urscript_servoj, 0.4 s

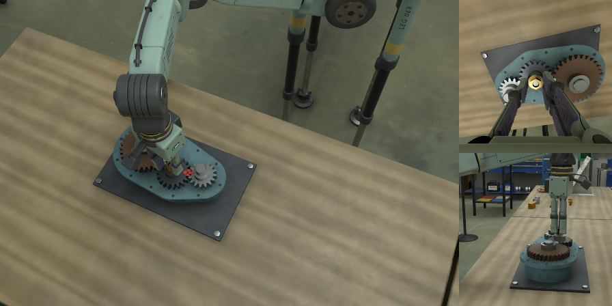R joints 69 102 -78 87 102 -102 -144, 724 -220 120, 0 0 -100, -25 -97 0, 27. Torso joints 598. Camera 1023 90 939, -40 -22 -89, -39 92 -6
servoj([1.2031, 1.7871, -1.3577, 1.5259, 1.7820, -1.7859, -2.5190])
rq_move(198)
set_torso([0.598])

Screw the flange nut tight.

servoj([1.2030, 1.7863, -1.3570, 1.5261, 1.7809, -1.7860, -2.5439])
rq_move(228)
